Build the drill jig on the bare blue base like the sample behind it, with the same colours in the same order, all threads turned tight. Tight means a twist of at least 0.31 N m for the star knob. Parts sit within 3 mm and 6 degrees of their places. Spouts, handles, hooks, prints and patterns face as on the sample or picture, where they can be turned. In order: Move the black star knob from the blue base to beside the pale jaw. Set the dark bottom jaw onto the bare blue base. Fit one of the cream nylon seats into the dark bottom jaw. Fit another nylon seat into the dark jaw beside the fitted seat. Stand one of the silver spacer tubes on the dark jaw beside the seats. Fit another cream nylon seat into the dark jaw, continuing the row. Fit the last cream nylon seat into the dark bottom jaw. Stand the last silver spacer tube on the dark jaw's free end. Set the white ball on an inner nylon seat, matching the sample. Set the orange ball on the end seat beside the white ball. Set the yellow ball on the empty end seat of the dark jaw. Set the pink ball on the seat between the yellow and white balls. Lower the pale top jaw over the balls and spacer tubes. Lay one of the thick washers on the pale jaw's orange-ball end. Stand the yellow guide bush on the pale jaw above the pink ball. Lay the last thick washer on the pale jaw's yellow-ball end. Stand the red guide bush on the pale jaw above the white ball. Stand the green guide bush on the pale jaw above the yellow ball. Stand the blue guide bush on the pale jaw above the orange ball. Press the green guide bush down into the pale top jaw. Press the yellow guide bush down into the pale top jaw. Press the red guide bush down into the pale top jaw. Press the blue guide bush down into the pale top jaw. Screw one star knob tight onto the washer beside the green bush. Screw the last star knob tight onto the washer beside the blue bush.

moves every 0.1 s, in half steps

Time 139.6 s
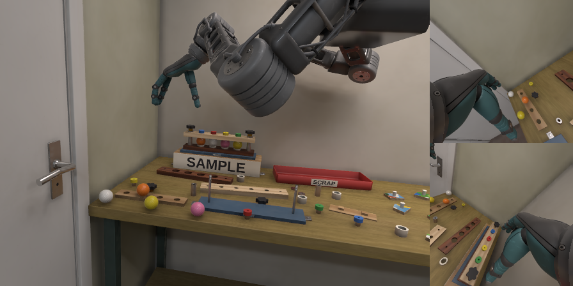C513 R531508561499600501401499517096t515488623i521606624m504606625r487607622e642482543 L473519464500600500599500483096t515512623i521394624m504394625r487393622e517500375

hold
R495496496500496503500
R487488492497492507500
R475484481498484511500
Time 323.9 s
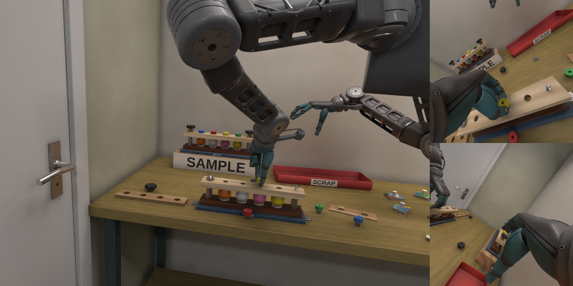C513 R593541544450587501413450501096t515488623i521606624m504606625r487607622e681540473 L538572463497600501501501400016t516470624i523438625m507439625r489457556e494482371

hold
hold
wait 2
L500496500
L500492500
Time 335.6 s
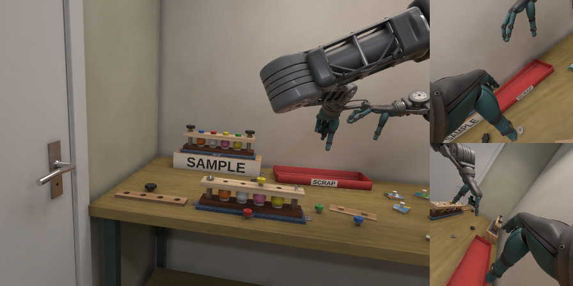C513 R648541538451587506414450511096t515488623i521606624m504606625r487607622e728540458 L598549503497599513483512402072t515512623i515395624m506456574r490460566e537502400

L508502543506494491500e550586501
L500506539505490489500e555582495
L491512533502488489500e559580490
L484518526500486486500e563576485
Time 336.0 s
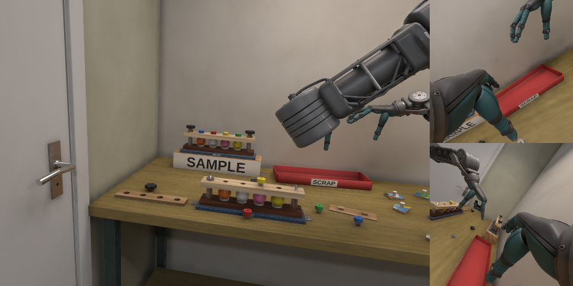C513 R649541538451587506414450511096t515488623i521606624m504606625r487607622e728540458 L598551510504599514490515402072t515512623i515395624m506456574r490460566e548518400

L477526516498484487500e567572480
L471534508495482486500e567564477
L470540499494484487500e568556474
L468544493492484489500e566550475
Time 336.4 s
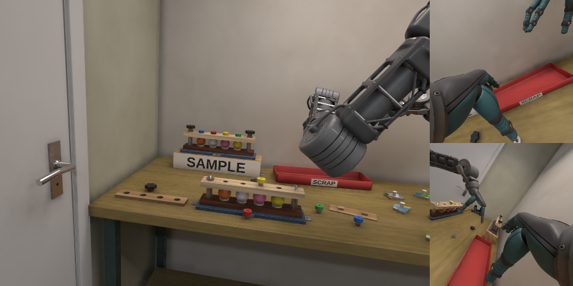C513 R649541538451587506414450511096t515488623i521606624m504606625r487607622e728540458 L593556511512599512501512401072t515512623i515395624m506456574r490460566e561531396

L468548486490484490500e562542473
L470550482490484490500e556536475
L475546478490486490500e550528477
L479542478491490491500e544522479
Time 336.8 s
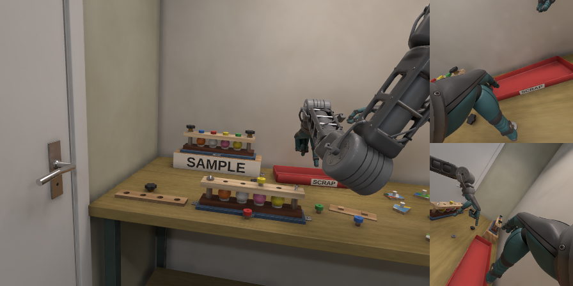C513 R649541538451587506414450511096t515488623i521606624m504606625r487607622e728540458 L587567507520598507513504401072t515512623i515395624m506456574r490460566e572538391

L483534480494492495500e534516483
L488526484495494496500e525512487
L492516489496496498500e517508493
hold
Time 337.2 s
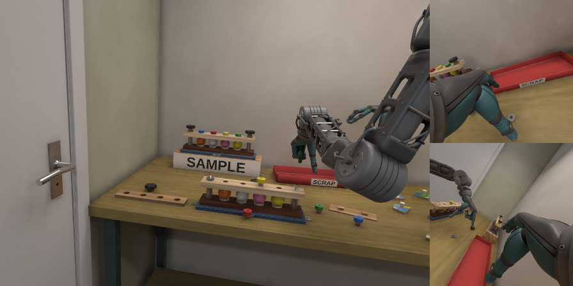C513 R649541538451587506414450511096t515488623i521606624m504606625r487607622e728540458 L585572504522597504517500401072t515512623i515395624m506456574r490460566e578541388

hold
hold
L498522501t500487502i500508502
L497548502t500484501i500512502
L497574502t500486499i500512501
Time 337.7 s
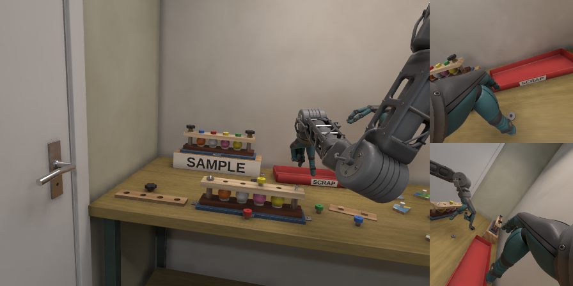C513 R648541538451587506414450511096t515488623i521606624m504606625r487607622e728540458 L584576504522597504517500401056t515502625i515405627m506456574r490460566e579541388

L500582503500498500500t500491493
L500578503t501489486i500502497
L500564500t501490484i500506489
L500548500t501489489i500511483
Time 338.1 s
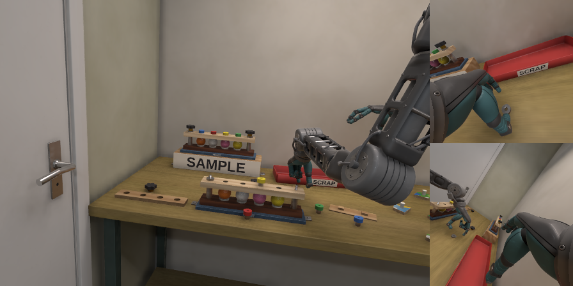C513 R649541538451587506414450511096t515488623i521606624m504606625r487607622e728540458 L584591504522597504518500402037t516487612i515413623m506456574r490460566e582542388

L500534500t500495495i501510485
L500520500t500496498i501509491
L500510500t500496499i500499502
Lt500492498i500503500m500500498r500500498
